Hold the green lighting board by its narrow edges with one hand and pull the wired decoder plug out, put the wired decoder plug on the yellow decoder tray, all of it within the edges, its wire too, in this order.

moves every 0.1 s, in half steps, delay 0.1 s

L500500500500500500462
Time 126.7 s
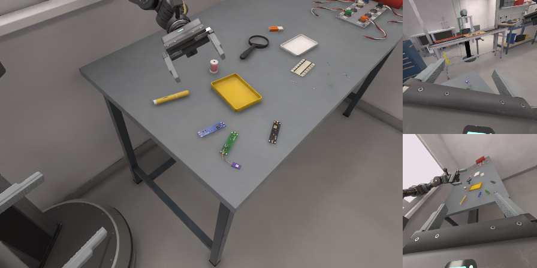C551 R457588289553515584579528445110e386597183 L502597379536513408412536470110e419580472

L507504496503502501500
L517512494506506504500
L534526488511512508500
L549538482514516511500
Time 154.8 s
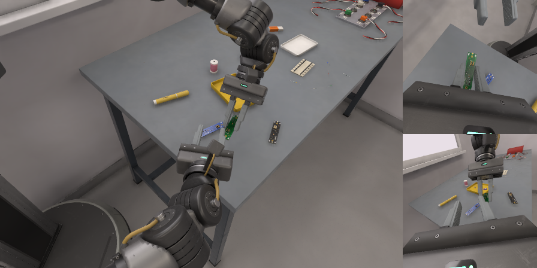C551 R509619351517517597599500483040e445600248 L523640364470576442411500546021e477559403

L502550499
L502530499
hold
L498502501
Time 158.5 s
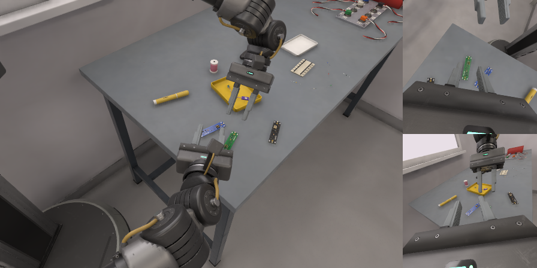C551 R509619351517517597599500483040e445600248 L526629369470576442411500546034e477551407

hold
hold
hold
hold
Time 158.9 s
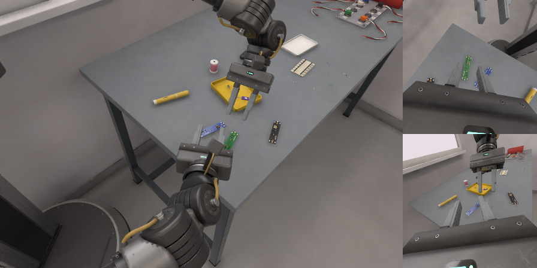C551 R509619351517517597599500483040e445600248 L526629369470576442411500546034e477551407

hold
hold
hold
hold
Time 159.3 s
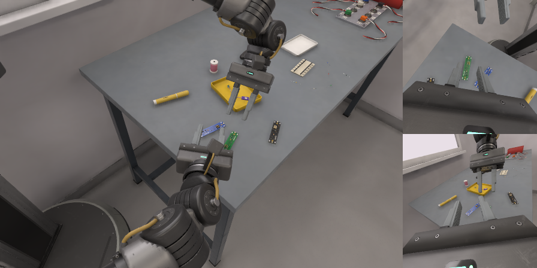C551 R509619351517517597599500483040e445600248 L526629369470576442411500546034e477551407

done
